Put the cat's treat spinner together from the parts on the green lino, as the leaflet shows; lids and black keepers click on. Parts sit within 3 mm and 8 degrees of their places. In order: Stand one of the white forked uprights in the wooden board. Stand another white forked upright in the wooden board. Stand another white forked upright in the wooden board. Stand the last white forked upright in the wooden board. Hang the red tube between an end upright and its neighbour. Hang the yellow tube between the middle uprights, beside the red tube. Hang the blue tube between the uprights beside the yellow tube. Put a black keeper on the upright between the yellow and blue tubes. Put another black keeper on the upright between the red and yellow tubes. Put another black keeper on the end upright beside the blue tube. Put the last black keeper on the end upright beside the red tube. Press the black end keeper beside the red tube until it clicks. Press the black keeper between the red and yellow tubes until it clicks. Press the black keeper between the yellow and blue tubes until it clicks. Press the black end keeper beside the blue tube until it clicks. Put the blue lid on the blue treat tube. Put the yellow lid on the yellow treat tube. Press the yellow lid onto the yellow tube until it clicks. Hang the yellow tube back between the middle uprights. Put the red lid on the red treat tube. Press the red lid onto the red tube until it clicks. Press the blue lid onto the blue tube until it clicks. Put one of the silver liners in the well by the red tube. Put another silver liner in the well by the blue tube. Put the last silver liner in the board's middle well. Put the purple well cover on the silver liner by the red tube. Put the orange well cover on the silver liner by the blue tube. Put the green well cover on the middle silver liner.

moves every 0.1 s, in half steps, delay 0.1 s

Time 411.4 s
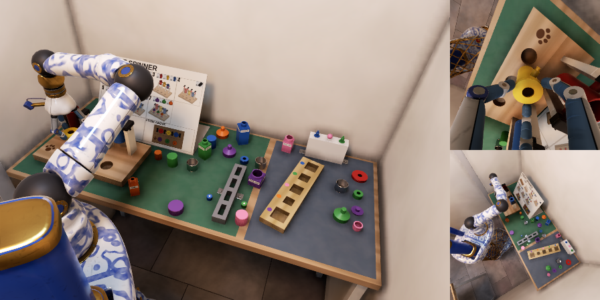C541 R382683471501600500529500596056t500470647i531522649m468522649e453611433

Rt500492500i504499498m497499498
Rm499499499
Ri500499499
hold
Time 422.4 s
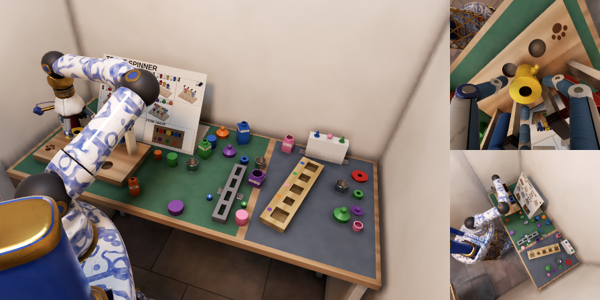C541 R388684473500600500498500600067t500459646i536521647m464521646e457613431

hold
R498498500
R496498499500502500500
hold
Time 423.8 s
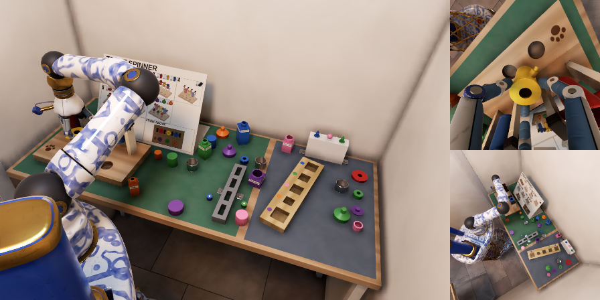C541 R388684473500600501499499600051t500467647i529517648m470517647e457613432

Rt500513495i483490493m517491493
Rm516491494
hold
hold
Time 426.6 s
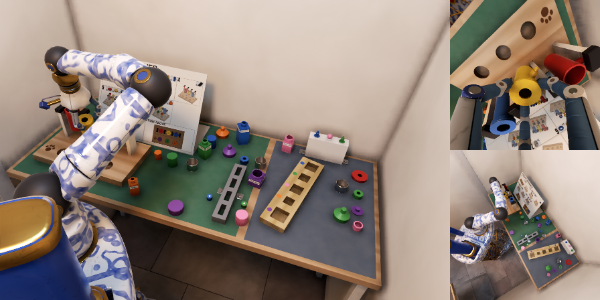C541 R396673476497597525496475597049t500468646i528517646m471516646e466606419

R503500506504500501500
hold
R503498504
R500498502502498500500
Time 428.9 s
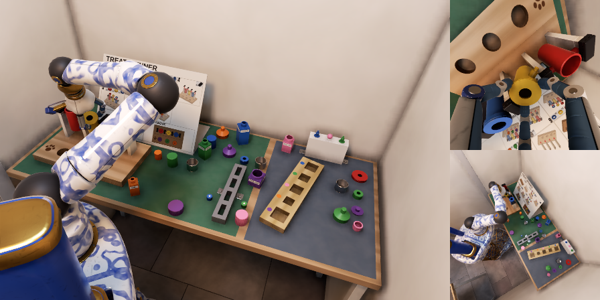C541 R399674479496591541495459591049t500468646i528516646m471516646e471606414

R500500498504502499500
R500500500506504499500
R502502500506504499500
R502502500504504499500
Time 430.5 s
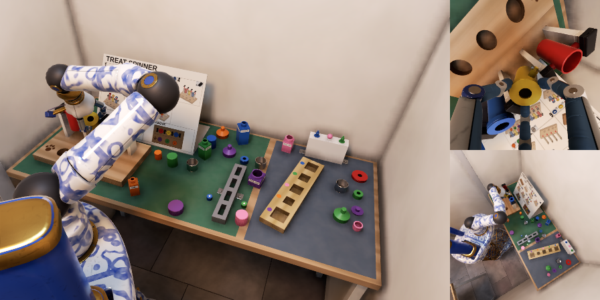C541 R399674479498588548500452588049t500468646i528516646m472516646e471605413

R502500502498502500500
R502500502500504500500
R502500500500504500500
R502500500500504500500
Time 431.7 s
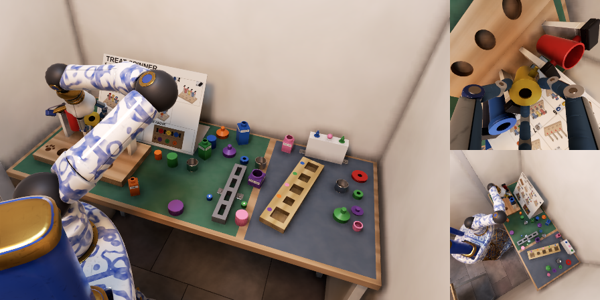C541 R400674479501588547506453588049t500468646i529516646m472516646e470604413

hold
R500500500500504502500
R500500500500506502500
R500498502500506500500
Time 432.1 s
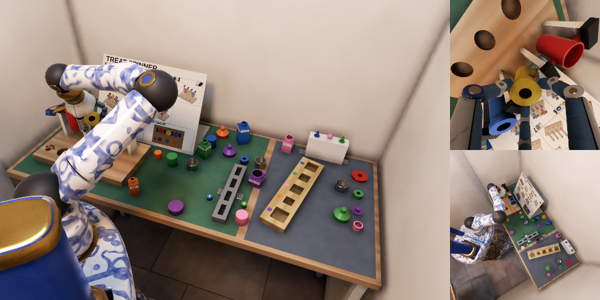C541 R400674479501588547507453588049t500468646i528517646m472516646e470604413

R501498504500508500500
R499500504500510500500
R499500504500512500500
R499498504500512500500
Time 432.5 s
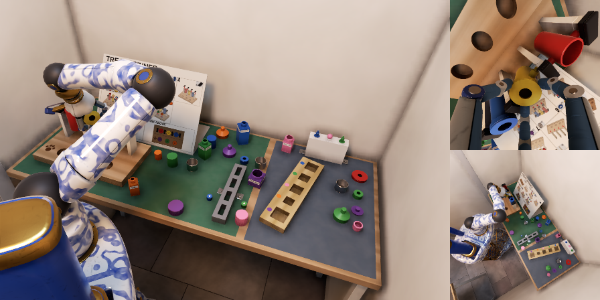C541 R400674480504588547513453587049t500469646i528517646m471516646e469603415

R499498504500514500500
R499498504500514500500
R499498504500516500500e486498513
R499500504500514500500
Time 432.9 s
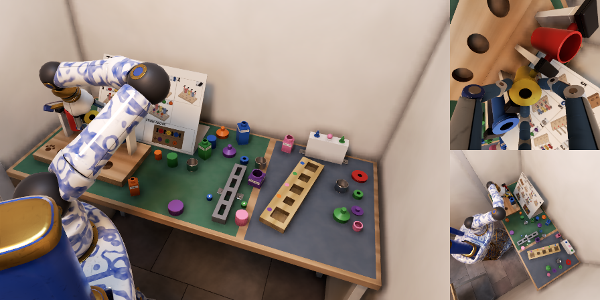C541 R400674481509588546523453585049t500468646i528517646m471516646e465601417

R499500506500514500500
R499500504500512500500
R501500504500510500500
R501500504500508500500
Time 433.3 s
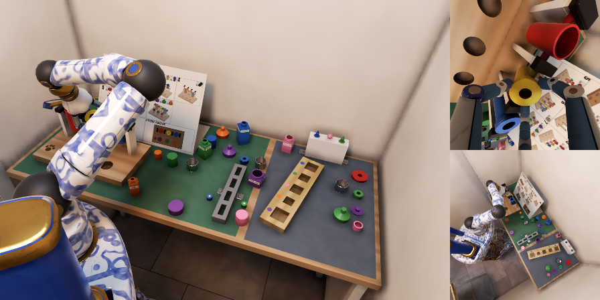C541 R400674482513588545529453583049t500469646i528517646m472516646e463601419

R500500502500506500500
R500500502
R500500500i484491494m516492494
R498500500
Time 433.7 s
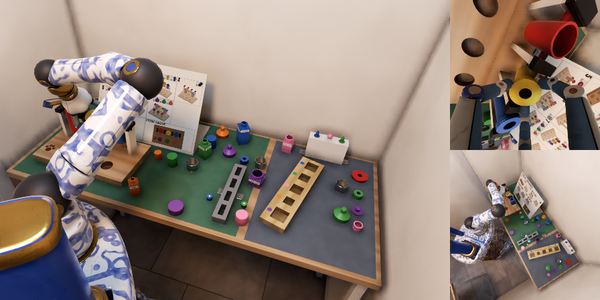C541 R400674483514588545532453582049t500468646i528517646m471516646e462600420

hold
R498500502
hold
R496498501500500498500
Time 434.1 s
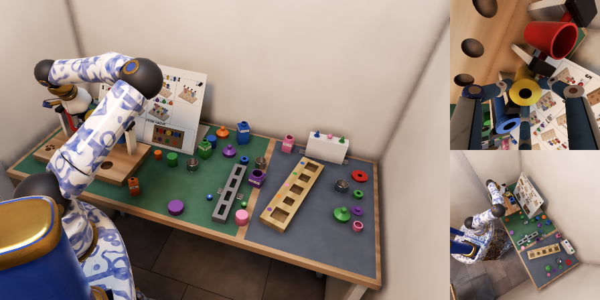C541 R400674483514588545532453582049t500468646i528516646m472517646e461600420

R496498501
hold
hold
hold
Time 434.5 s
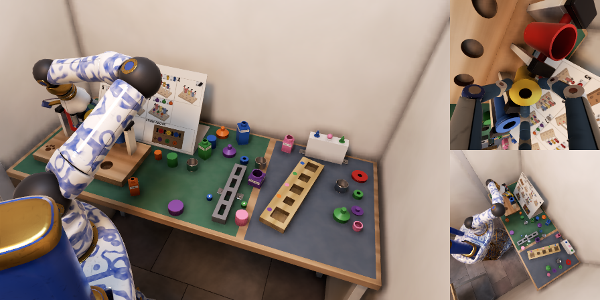C541 R399674483515588544532453582049t500468646i528516646m472517646e460600421

hold
hold
R500500500
R500502500500500498500
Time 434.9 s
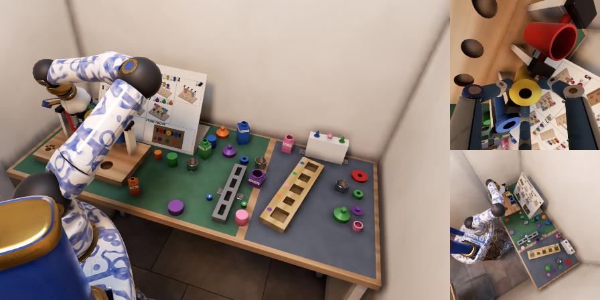C541 R399674483515588544532453582049t500468646i528516646m472517646e460600421

hold
R498500500
hold
R498500500
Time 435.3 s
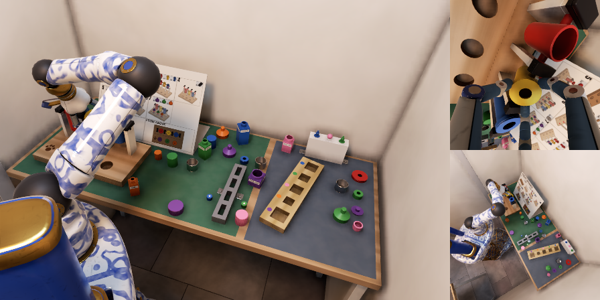C541 R399675483516588544531453583049t500468646i528516646m472517646e460600421

R498500500
hold
hold
Rt500491500m516491494
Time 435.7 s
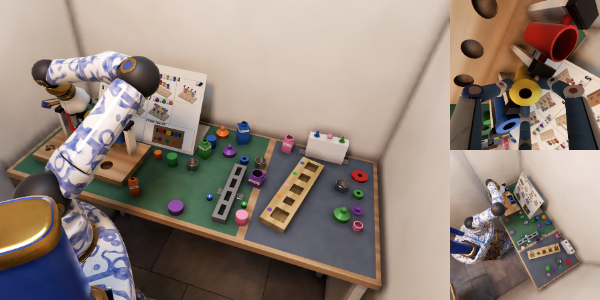C541 R399675483516588544531453583049t500468646i528516646m472517646e460600421

Rt500487502i490495497m510494497
Rt500487502m510495497
Rt500487501i490499498m510499498
Rt500490500
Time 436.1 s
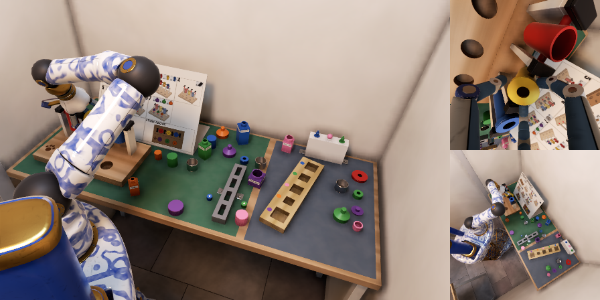C541 R399674483516588544531453582055t500456648i528513646m472513645e459600421

Rt500491499
Rt500495499
hold
hold
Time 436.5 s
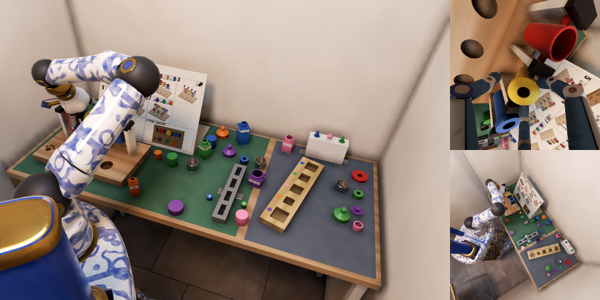C541 R399674483516588544531453582062t500446647i528514646m472514646e459600421

hold
hold
hold
hold
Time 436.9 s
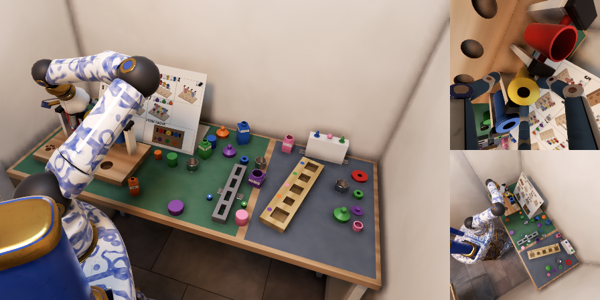C541 R399674483516588544531453582063t500446647i528514646m472514646e459600421

hold
hold
hold
R500500502
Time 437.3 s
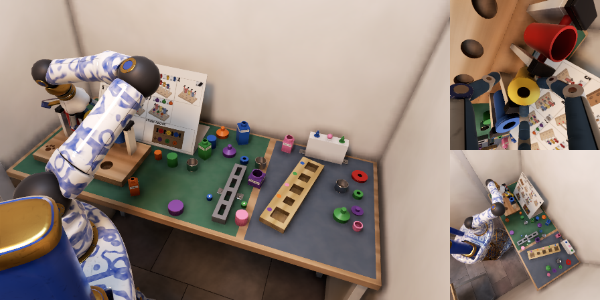C541 R399674483516588544531453582063t500446647i528514646m472514646e459600421

R501500506
R501500508
R501500508
R501500508
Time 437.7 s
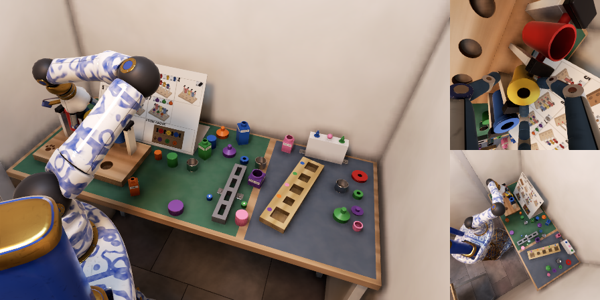C541 R399674484516588544531453583063t500446647i528514646m472514646e459600421

R503500508
R503500508
R503498508
R501498508
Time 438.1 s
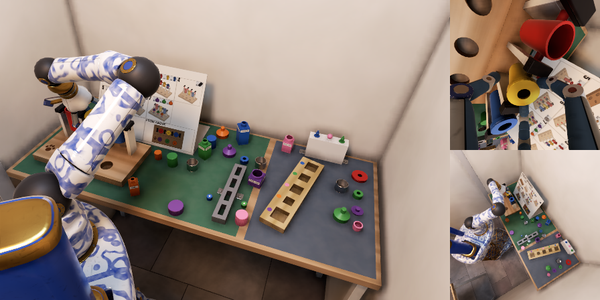C541 R400675486516588544531453583062t500446647i528514646m472514646e459601422

R501498506
R503500506
R503500504
R501498504
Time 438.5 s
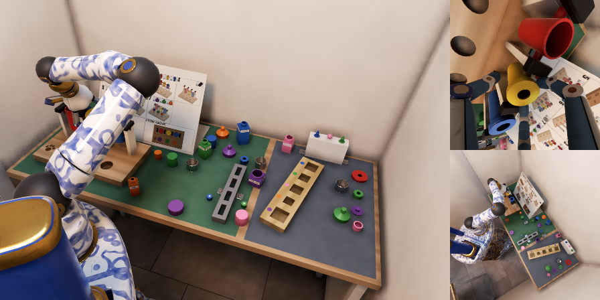C541 R400674487516588544531453583062t500446647i528514646m472514646e459601422

R501498504
hold
R500498502
R500498502
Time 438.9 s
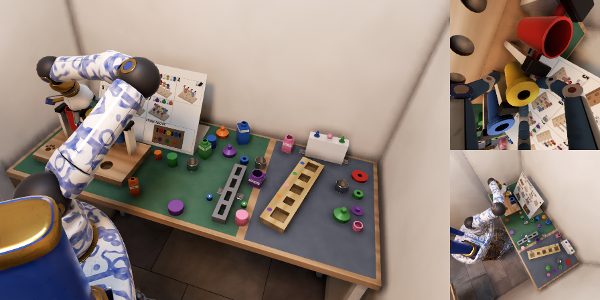C541 R400674488516588544531453583062t500446647i528513646m472514646e459601422

hold
hold
hold
R500500500
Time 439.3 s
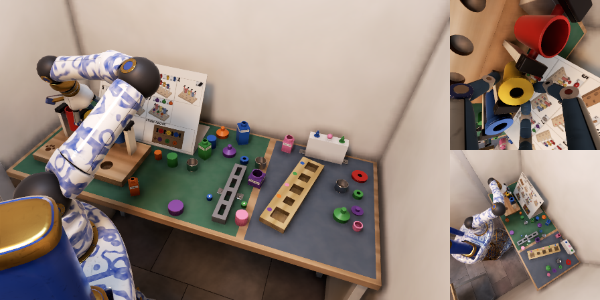C541 R400674488516588544531453583051t500446647i519513644m481513644e459601422

hold
hold
hold
hold
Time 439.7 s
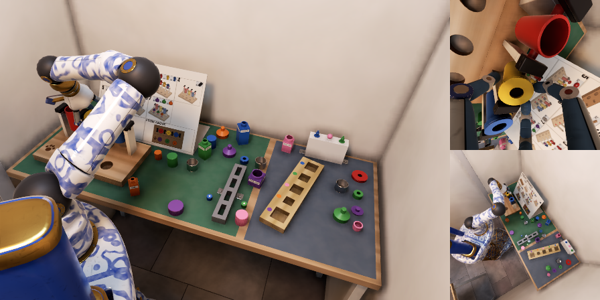C541 R400674488516588544531453583051t500446647i519513644m481513644e459601422

hold
hold
hold
hold
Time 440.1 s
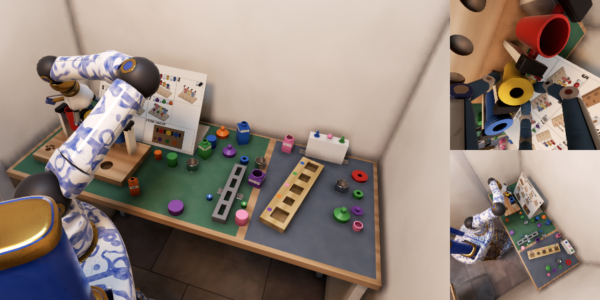C541 R400674488516588544531453583051t500446647i519513644m481513644e459601422

hold
hold
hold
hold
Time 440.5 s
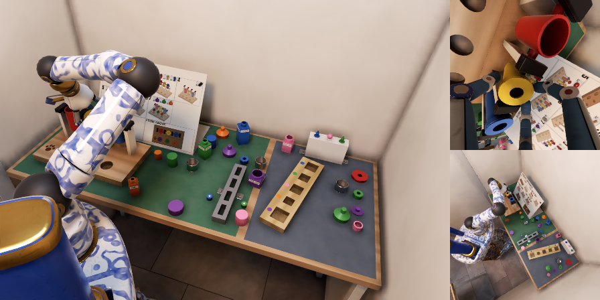C541 R400674488516588544531453583051t500446647i519513644m481513644e459601422

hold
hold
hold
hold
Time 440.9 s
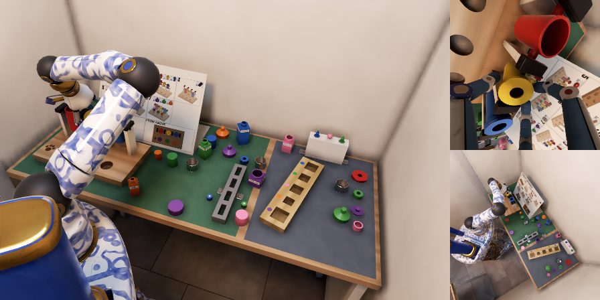C541 R400674488516588544531453583051t500446647i519513644m481513644e459601422

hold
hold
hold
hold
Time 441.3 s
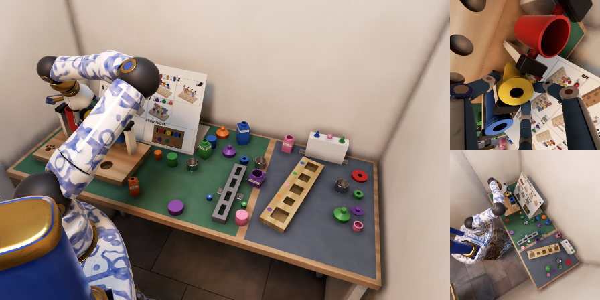C541 R400674488516588544531453583051t500446647i519513644m481513644e459601422

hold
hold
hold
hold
